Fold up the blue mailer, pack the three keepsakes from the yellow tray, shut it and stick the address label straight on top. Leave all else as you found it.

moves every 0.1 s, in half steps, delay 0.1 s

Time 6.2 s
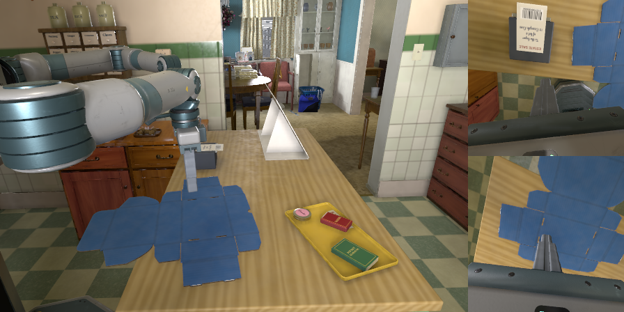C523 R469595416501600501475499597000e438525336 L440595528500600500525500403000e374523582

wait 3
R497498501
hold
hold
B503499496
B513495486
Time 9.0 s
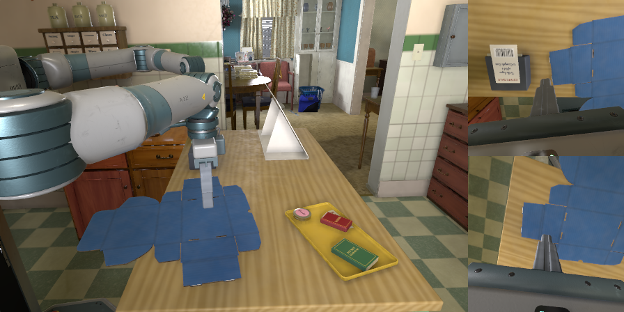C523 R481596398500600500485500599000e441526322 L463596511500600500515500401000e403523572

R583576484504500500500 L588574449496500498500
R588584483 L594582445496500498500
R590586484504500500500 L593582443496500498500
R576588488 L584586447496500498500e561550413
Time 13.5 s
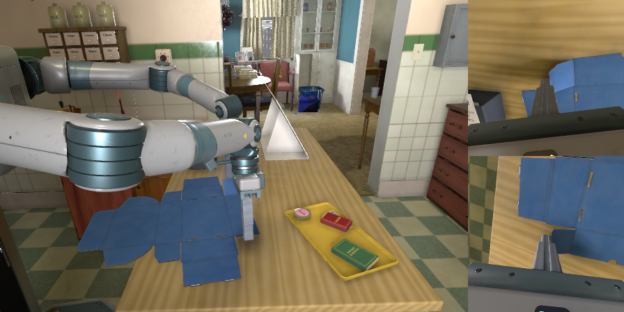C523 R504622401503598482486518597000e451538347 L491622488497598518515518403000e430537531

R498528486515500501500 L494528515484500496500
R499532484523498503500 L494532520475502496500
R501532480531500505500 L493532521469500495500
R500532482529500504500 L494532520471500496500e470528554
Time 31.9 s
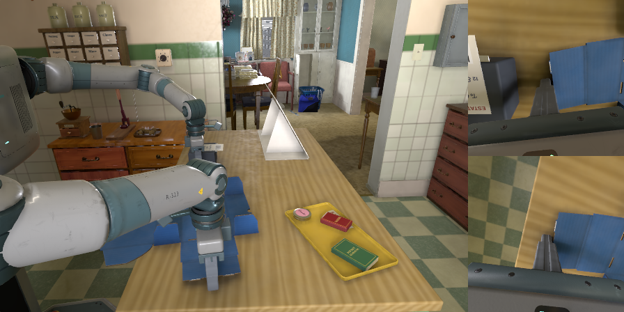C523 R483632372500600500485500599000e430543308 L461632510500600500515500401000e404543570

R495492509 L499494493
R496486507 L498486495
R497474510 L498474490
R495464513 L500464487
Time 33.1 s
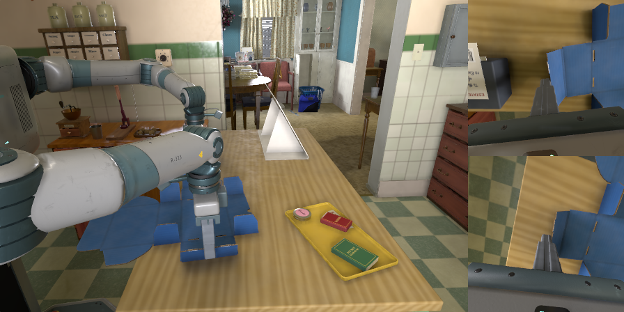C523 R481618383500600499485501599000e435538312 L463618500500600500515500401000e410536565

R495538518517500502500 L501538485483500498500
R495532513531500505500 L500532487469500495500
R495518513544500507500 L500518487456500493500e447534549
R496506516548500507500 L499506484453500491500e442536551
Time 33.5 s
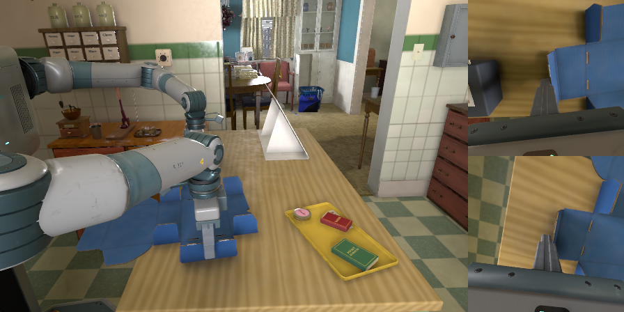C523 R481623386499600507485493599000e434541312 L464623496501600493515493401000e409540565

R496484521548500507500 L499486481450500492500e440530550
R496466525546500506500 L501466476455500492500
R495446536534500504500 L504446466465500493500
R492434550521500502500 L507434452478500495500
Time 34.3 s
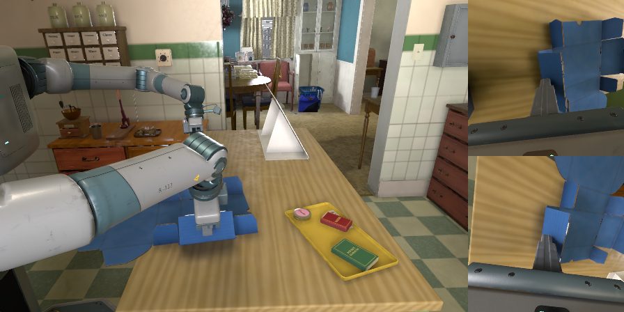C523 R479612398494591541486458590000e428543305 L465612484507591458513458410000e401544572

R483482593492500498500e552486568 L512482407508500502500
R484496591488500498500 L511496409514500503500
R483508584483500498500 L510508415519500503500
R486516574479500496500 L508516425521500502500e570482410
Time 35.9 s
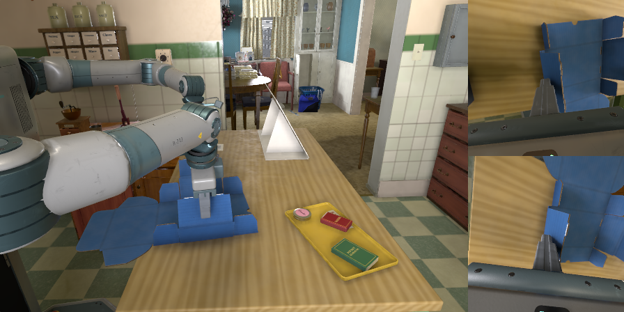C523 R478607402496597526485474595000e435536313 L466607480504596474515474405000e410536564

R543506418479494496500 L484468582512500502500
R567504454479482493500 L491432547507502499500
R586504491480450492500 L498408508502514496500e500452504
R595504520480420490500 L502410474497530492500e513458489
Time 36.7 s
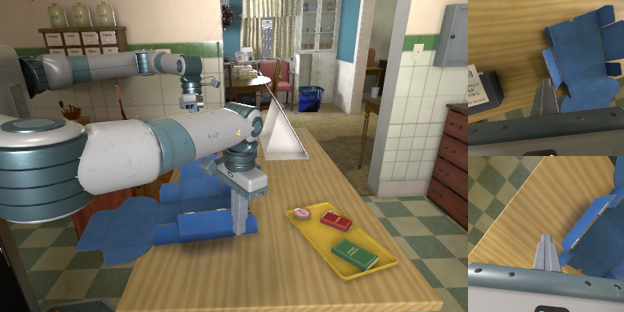C523 R500609392497600505437495577000e444534326 L465591488505597476488477403000e406527569

R571500611497382494500 L523510386486592470500
R563500621498386495500 L530526382487584468500e551542436
R552502613499398497500 L538548380488578467500e549554433
R540502596499418497500 L541564379487574464500e546564429
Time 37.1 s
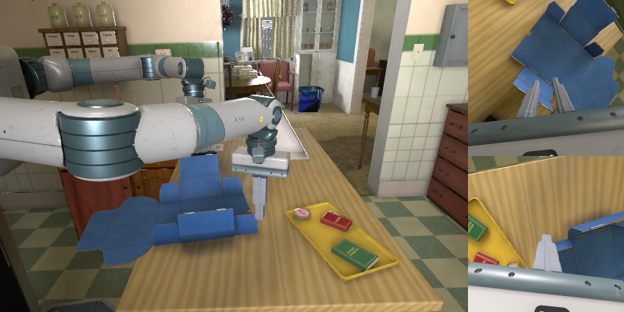C523 R513609408499600500403499523000e452534348 L469592470506594466438477425030e414532560

R524500562501446498500 L544574381487570464500e545570422
L544580381487568464500
L543582383489566465500
R498496504 L540584381490560468500
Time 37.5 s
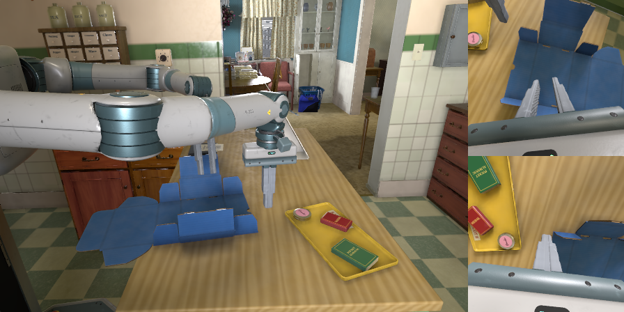C523 R518610420499600500401499487000e455534363 L476603450507590457410487458030e421542548

L533586384492542476500
L526588390
R497498501 L517582412499508493500
L509574435e514540430
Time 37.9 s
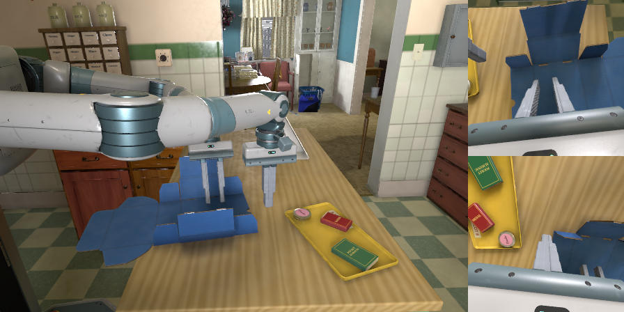C523 R518610420500600500401500485000e455534363 L482617431507587450401499484030e427553533

L503564463
L500558482
L500540496
hold
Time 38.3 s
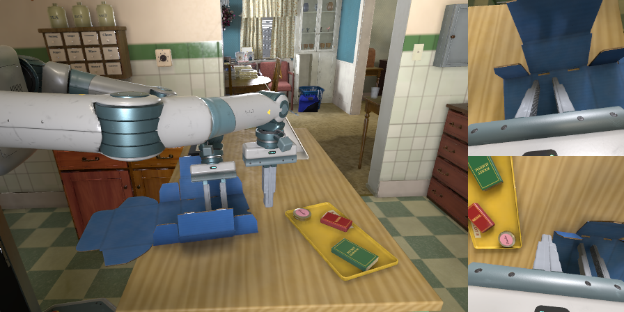C523 R518610420500600500401500485000e455534363 L483629423507587451401500485030e428559524

hold
hold
R500500500
hold
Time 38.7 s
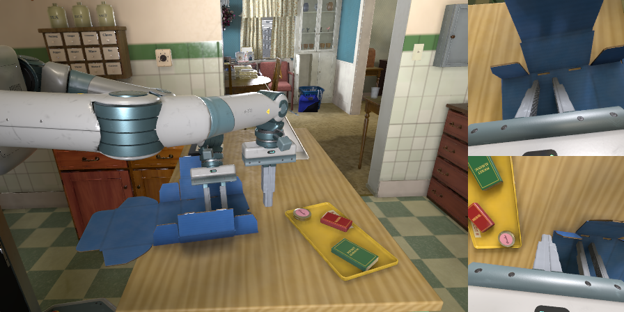C523 R518610420500600500401500485000e455534364 L484630422508586450401500485030e428560523

R497516501
R496546500
R489566499500498500500
R478568495
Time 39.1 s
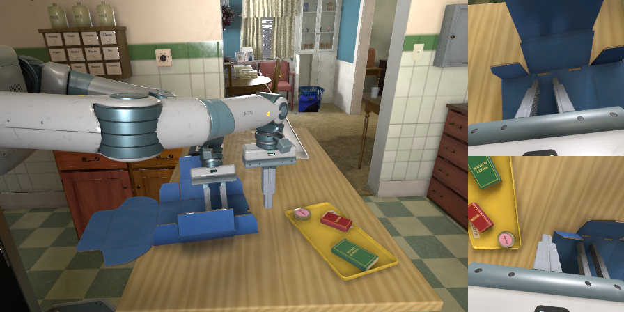C523 R518612420500600500401500485000e455536364 L484630422508586450401500485030e428561523

R471550494
R469530495
R472508497
R477492497
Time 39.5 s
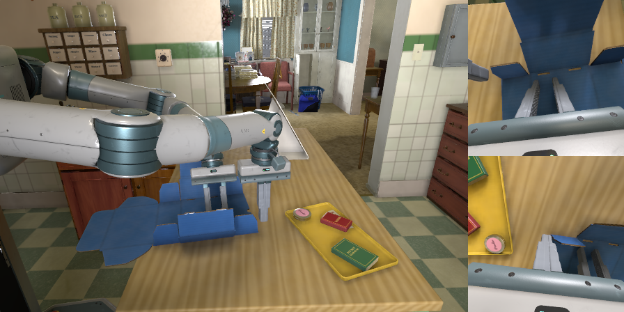C523 R514622420500600500401500484000e454541361 L484630422508586450401500485030e428561523

R477478497
R471470496500500500500e499480479
R463468494
R456466493
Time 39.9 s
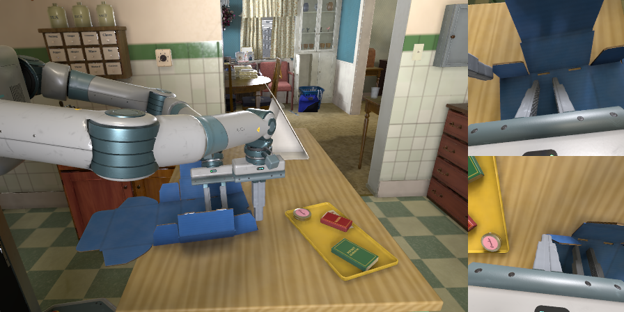C523 R511619419501600500401501484000e453540357 L484630422508586450401500485030e428560523

R448470491
R442474490
R436480489
R431488489
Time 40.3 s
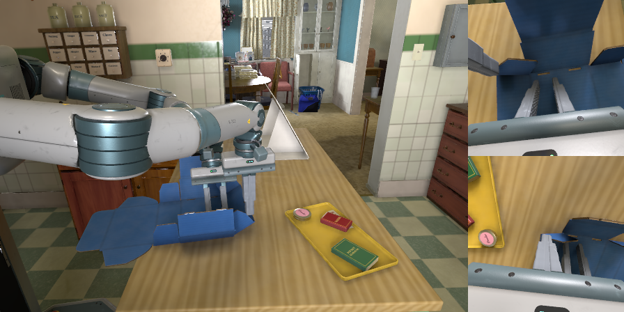C523 R505614418502600500401502484000e452536350 L484630422508586450401500485030e428560523

R431498489
R434506488e492498471
R440514489e492502473
R448518491
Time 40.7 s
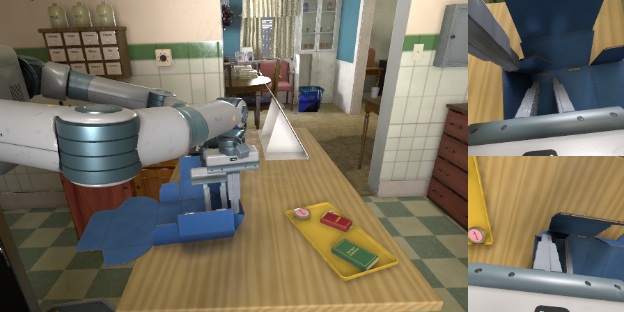C523 R495612417502600500401502484000e451535344 L484630422508586450401500485030e428561523

R459520492
R473516495
R489500499
R506476501
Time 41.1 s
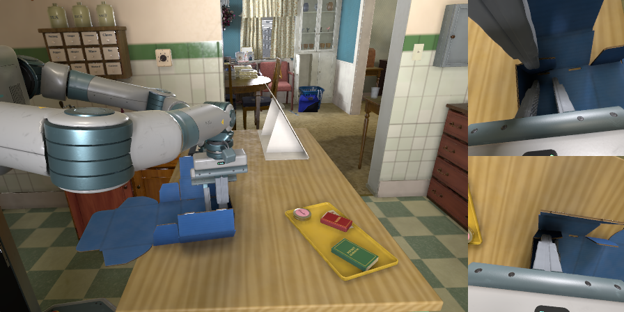C523 R488614416501600500401501484000e449535340 L484630422508586450401500485030e428561523

R502460501499500506500
R477452497499500511500
R438464490498500517500
R402480485495500522500
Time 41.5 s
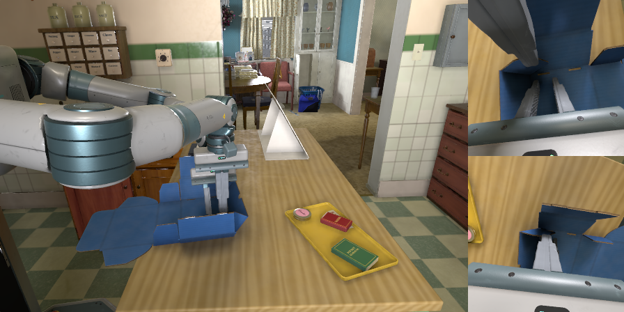C523 R487609416498600500401498484000e450533340 L484630422508586450401500485030e428561523

R378494479494500529500e491502475
R365502477495500531500e491508477
R361504477495500531500e489514474
R358504478495500531500e489514474
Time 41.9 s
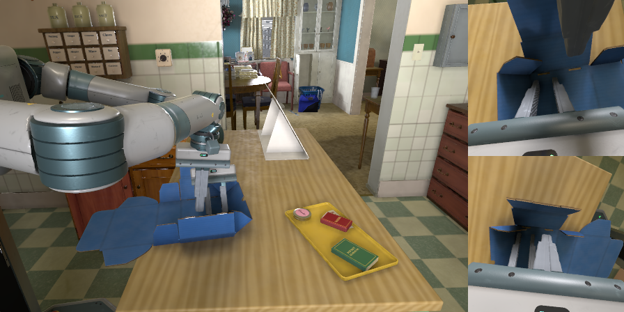C523 R470607413485599498402485485000e448533336 L484630422508586450401500485030e428561523

R358504478494500533500
R358506478494500533500
R375524480496500529500
R406552485497500523500
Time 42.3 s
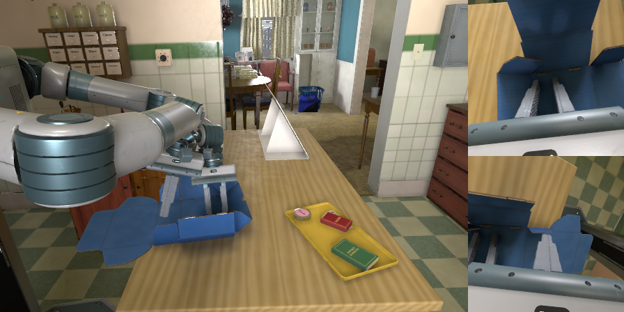C523 R447608409468595495406468485000e446535331 L484630422508586450401500485030e428561523

R446570490
R488568498498500508500
R512550502
R522528505
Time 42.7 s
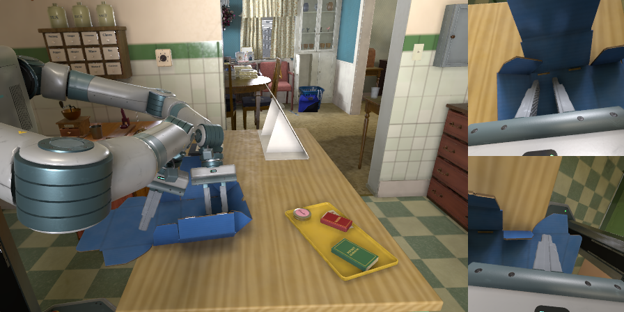C523 R436617407459591494410459486000e445543330 L484630422508586450401500485030e428561523

R522508505
R521490504
R522478505
R527470505e508478511
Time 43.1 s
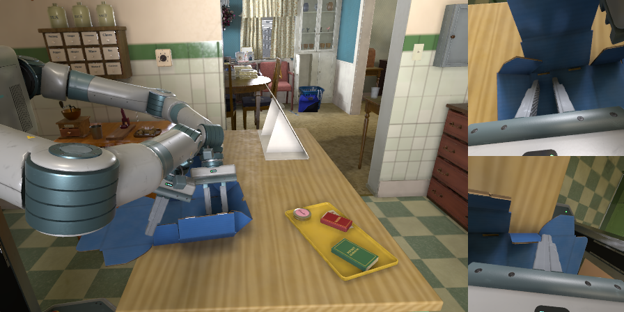C523 R439621408458591493411458486000e445545332 L484630422508586450401500485030e428561523

R535466507e509476514
R541464508e510478516
R547466509e511480522
R554470513e512482524
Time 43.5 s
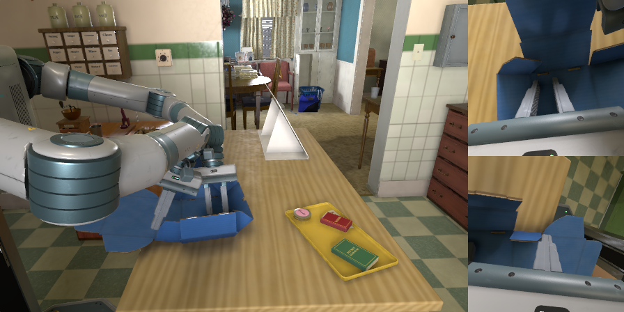C523 R444616408458590493411457486000e446541333 L484630422508586450401501485030e428560523

R560476515e514482530
R565484518
R564494520
R562504519
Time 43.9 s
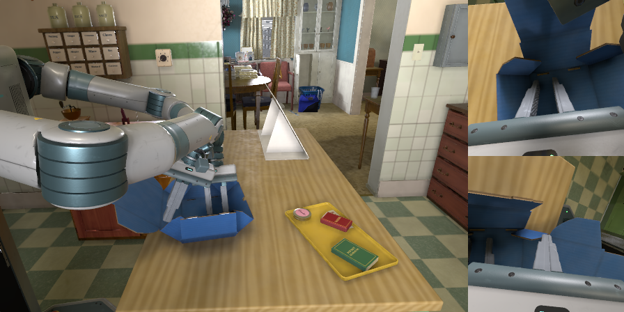C523 R453612410457590493411457486000e448539338 L484630422508586450401501485030e428561523

R556512518
R549518514
R536522510
R520522506
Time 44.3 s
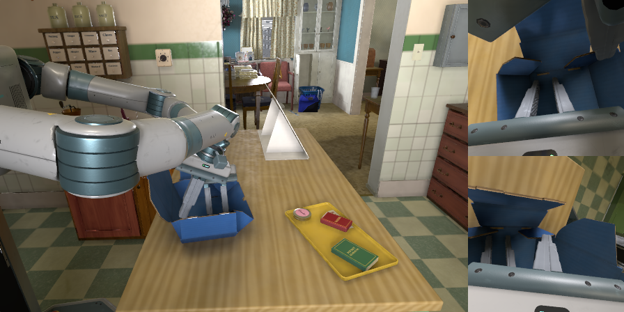C523 R462612413458590493411457486000e450539344 L484630422508586450401501485030e428561523

R506520501
hold
hold
hold
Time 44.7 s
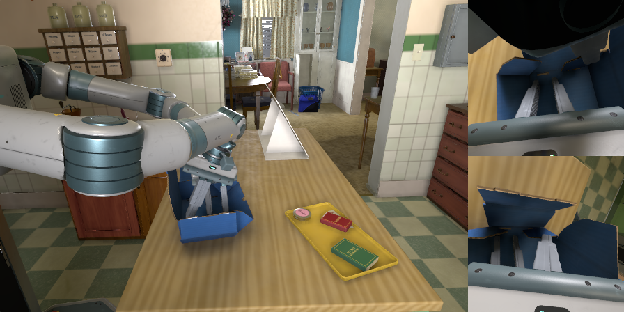C523 R465613414459591493410458486000e451539345 L484630422508586450401501485030e428561523

L492480516502498501500
L490448536504498502514
L494418564509498505500
L496406590518498509500
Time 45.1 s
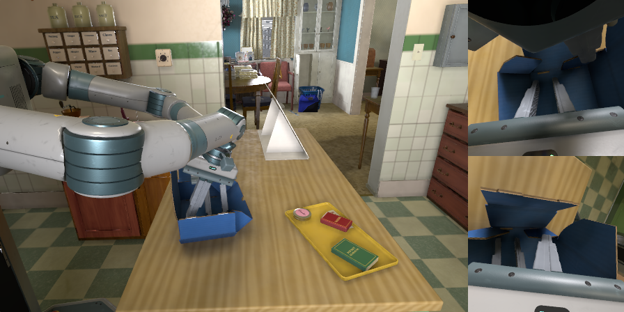C523 R466614413459591493410458486000e451540345 L484628424508587451401500484043e428559526

L496418615528500515500e507414533
L499434632539502520500e513410514
L500444642544504523500e515410501
L502448648548504525500
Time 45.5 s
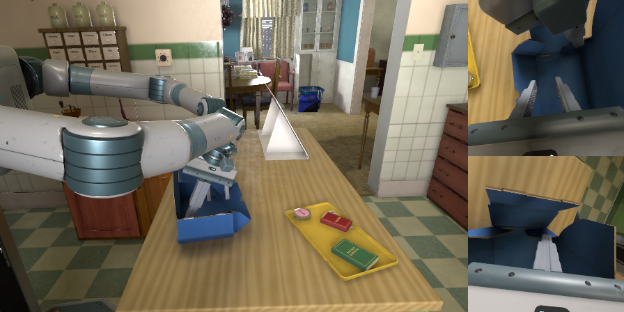C523 R465614413459591493410458486000e451540345 L483615441503593463401496484044e428546532

L502450648549504523500
L500458638547504522500
L498486603535502519500
L495518565521502511500
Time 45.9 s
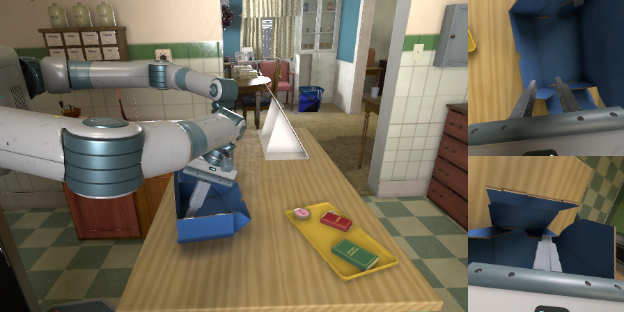C523 R465614413459591493410458486000e451540345 L484607464490599488402488484044e430534532

L493530530
L489528512
L478514502
L466506496
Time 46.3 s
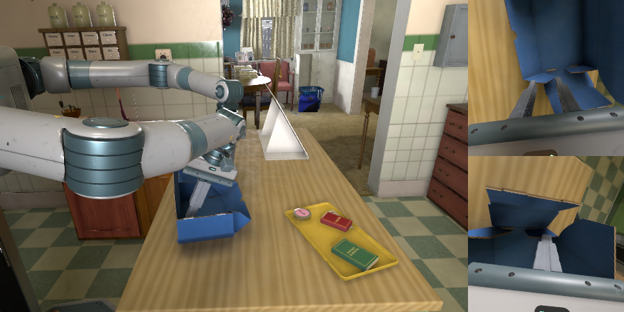C523 R465614413459591493410458486000e451540345 L484610472485599497403485483044e430534531

L459500492e494494515
L455500490e495496513
L455504490
L456508489
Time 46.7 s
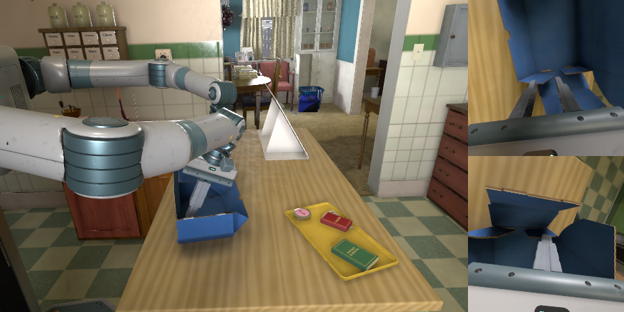C523 R465614413459591493410458486000e451540345 L478611471486599497402485483044e429534534

L457512487
L457516487501500503500
L457520487
L460526490499500502500
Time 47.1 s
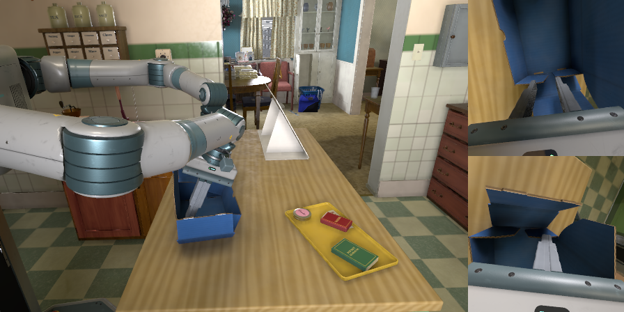C523 R465614413459591493410458486000e451540345 L472611470486599497402486483044e428534537

L471526494489500490500
L484526496479498480500
L492522498467496476500
L497520501463496481500
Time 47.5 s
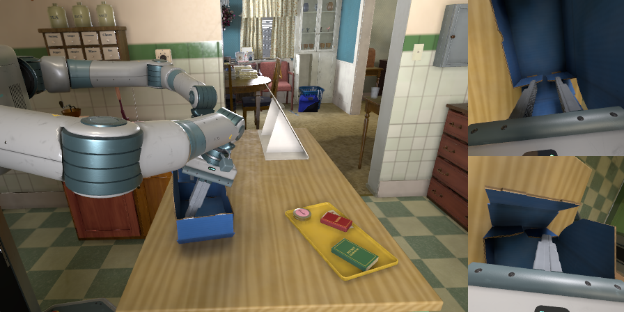C523 R465614413459591494410458486000e451540345 L467613468492599493402491483043e425536542

L499516502471498487500
L499512502
hold
hold
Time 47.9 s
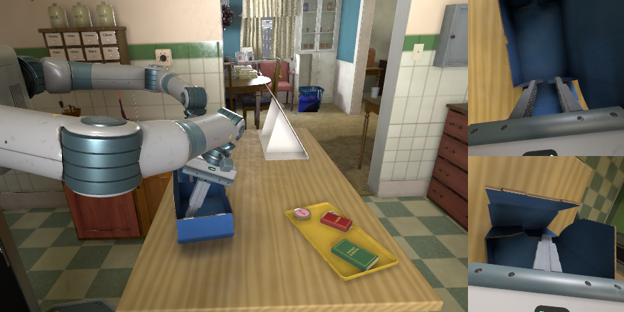C523 R465614413459591493410458486000e451540345 L467615468502597476401498483043e418541553

hold
L496510500501500503491
L491510500
hold
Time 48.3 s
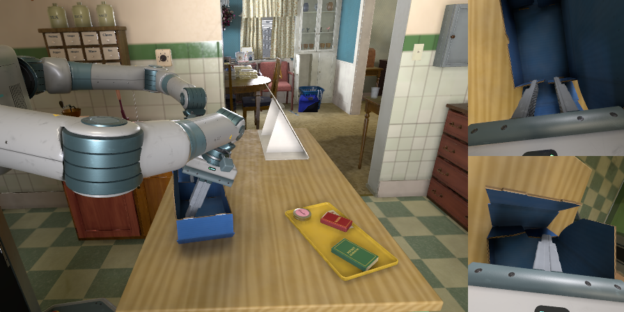C523 R465614413459591493410458486000e451540345 L466615468502597475401498483034e417542554

L493506501
hold
hold
R502474501496510503500
R508438502493522505500
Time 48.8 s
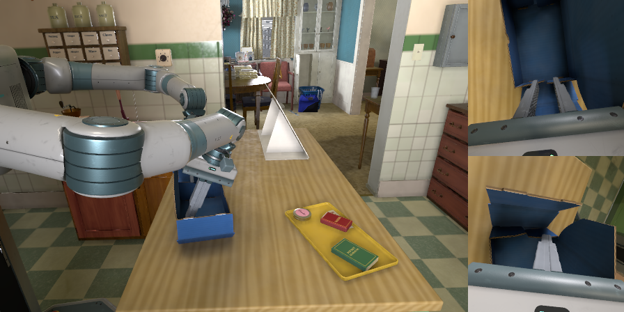C523 R465614413459591493410458486000e451540345 L466615468502597475401498483034e417542554

R518398505489534508500
R520380501486542510500e507442513
R522398480481556515500e505448498 Le502502496
R522428453477570517500e496462478
